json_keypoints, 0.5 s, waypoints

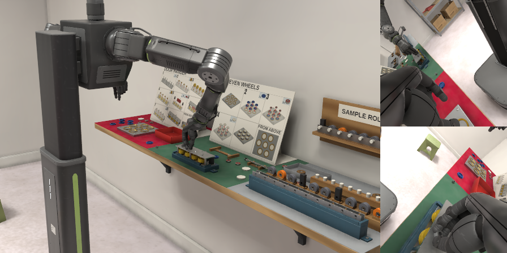R 347 -179 66, 0 -3 -100, -2 100 -3, 2, tips 12 32 104, 20 46 105, 6 46 105, -9 34 49, -18 34 44. L 312 358 180, 0 0 -100, 14 99 0, 18, tips 13 -18 104, 13 -61 106, 6 -37 62, -8 -34 55, -18 -33 50. Base. Camera -704 -1613 640, 57 78 -27, 81 -59 1
{"right": {"points": [347.5, -175.0, 185.6, 347.5, -189.3, 65.9, 347.1, -167.8, 65.3], "thumb": [12.0, 31.7, 103.9], "index": [20.3, 45.8, 105.1], "middle": [5.7, 45.7, 105.0], "ring": [-8.6, 33.9, 48.6], "little": [-18.0, 33.9, 43.5]}, "left": {"points": [312.2, 357.8, 300.4, 314.7, 376.6, 180.4, 309.3, 338.9, 180.4], "thumb": [12.7, -18.1, 104.3], "index": [12.6, -60.8, 105.6], "middle": [5.6, -36.8, 62.2], "ring": [-8.1, -33.7, 55.2], "little": [-17.6, -32.9, 50.2]}, "base": [0.0, 0.0, 0.000]}

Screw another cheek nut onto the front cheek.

{"right": {"points": [347.4, -177.3, 185.9, 339.0, -183.7, 65.9, 354.9, -171.6, 65.8], "thumb": [14.1, 39.9, 100.8], "index": [18.8, 41.0, 103.3], "middle": [4.9, 41.0, 102.8], "ring": [-8.8, 34.1, 48.5], "little": [-17.7, 34.0, 43.3]}, "left": {"points": [313.1, 356.4, 300.5, 315.6, 375.5, 180.6, 310.2, 338.1, 180.4], "thumb": [12.9, -17.9, 104.6], "index": [12.5, -60.5, 105.4], "middle": [5.6, -36.8, 62.4], "ring": [-8.1, -33.9, 54.4], "little": [-17.4, -32.9, 50.4]}}
